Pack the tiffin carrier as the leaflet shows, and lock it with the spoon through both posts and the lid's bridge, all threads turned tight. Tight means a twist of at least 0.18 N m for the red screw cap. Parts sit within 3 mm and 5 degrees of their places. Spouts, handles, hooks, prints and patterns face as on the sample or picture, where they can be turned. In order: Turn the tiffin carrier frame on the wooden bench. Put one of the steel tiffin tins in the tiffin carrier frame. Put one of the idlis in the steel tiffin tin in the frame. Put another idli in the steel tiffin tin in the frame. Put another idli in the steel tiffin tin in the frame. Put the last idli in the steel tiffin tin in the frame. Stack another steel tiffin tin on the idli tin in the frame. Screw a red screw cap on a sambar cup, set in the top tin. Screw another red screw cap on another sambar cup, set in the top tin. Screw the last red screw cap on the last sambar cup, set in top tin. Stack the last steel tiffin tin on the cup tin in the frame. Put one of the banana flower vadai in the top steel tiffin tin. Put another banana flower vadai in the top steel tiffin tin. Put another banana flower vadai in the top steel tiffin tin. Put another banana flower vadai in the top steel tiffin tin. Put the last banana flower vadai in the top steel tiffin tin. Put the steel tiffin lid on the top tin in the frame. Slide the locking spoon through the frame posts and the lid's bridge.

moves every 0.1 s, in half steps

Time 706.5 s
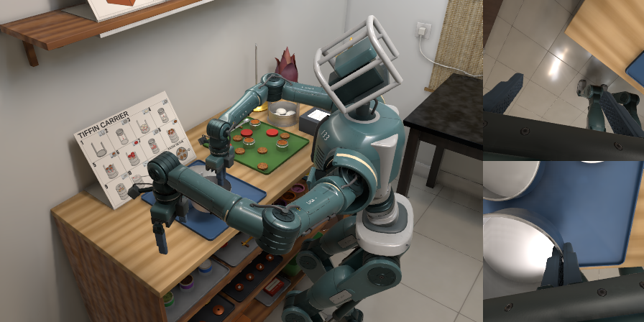C535 R478738563500600501551499586003e524674620 L453704463500600500531500595110e516665427

R533436575
R539450586
R544462593500502500500
R544470595
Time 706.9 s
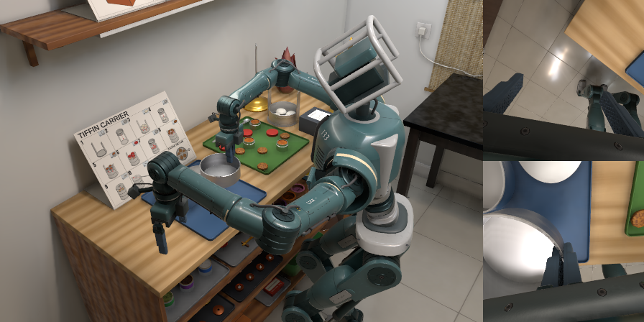C535 R487725583500600501552499586003e534668637 L453704463500600500531500595110e516665427

R544476595e564486577
R544482595e569492573
R545484597e573498568
R543484598e576500562
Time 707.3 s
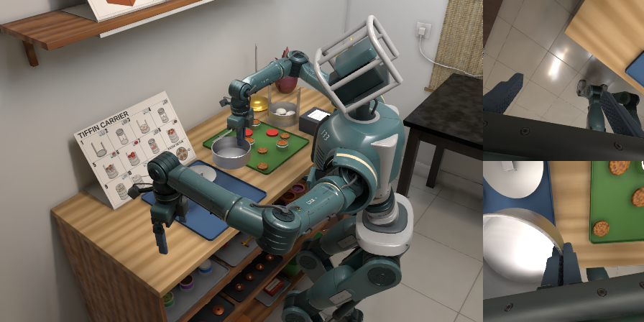C535 R497722604500600501552500586003e548667653 L453704463500600500531500595110e516665427

R543484598
R544484595
R544484595
R542482597
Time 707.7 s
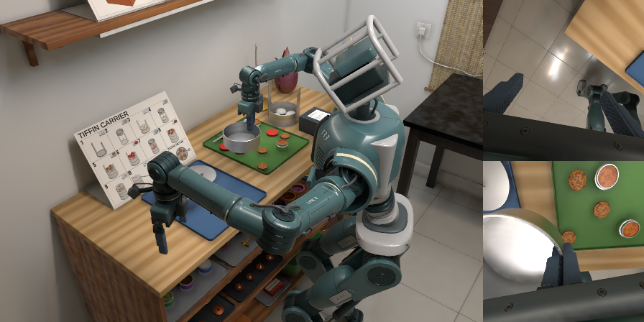C535 R505719622500600500551500586003e566668665 L453704463500600500531500595110e516664427

R543482598
R544484595
R545484597
R543484598
